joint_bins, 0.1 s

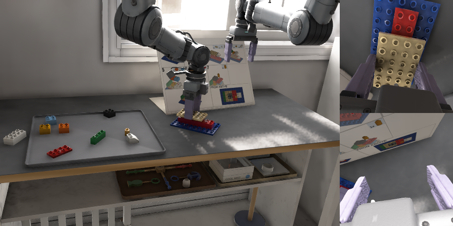R joints 9 0 0 91 0 -101 0, 486 -246 210, 0 0 -100, 0 -100 0, 94. L joints 12 3 -46 68 -37 -71 -50, 346 -7 49, 0 0 -100, -75 66 0, 63. Torso joints 679. Base. Camera -666 417 486, 88 -30 -38, -30 -95 6

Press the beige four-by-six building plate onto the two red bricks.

128 128 128 128 128 128 128 255 128 128 128 128 128 128 128 143 128 128 128 128
